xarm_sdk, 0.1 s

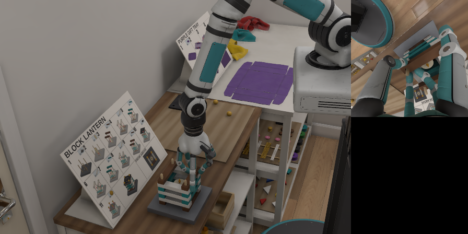R 462 259 131, 0 0 -100, 98 -21 0, 25, tips 0 -20 147, 94 -31 143, 12 17 146, -12 17 146, -93 -30 143. Base. Camera 230 1394 1074, 21 -82 -54, -98 -22 -5
arm.set_servo_cartesian([462.4, 258.8, 131.4, 179.9, 0.0, 78.0])
arm.set_gripper_position(136)
arm.move_thumb(0.0, -20.3, 147.1)
arm.move_index(93.7, -30.7, 143.1)
arm.move_middle(11.6, 17.1, 146.3)
arm.move_ring(-11.9, 17.1, 145.9)
arm.move_little(-92.9, -30.4, 143.1)
base.move(0.0, 0.0, 0.0)

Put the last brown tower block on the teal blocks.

arm.set_servo_cartesian([462.4, 258.8, 131.5, 179.9, 0.0, 78.0])
arm.set_gripper_position(156)
arm.move_thumb(0.0, -22.2, 147.1)
arm.move_index(93.7, -30.5, 143.2)
arm.move_middle(13.5, 18.0, 146.3)
arm.move_ring(-13.6, 18.4, 146.0)
arm.move_little(-93.7, -30.8, 142.8)
base.move(-0.1, 0.0, 0.0)
